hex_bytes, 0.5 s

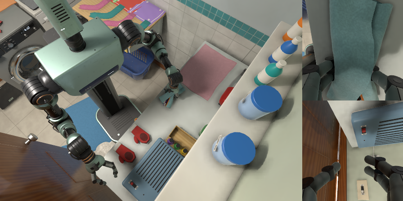R -208 939 -44, 49 64 -59, 76 0 64, 45, tips 0 -32 145, 12 31 146, -12 30 146. L 145 1157 506, 0 100 0, 74 1 -67, 27, tips 0 23 144, 12 -21 146, -12 -21 146. Base. Camera 2033, 0 93 37, 100 0 0

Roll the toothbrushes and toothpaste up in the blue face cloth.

800800800800800800A3E8008008008008008008008008007FB7F97F180080080099880081F7FB8007E08038007DB803800800800
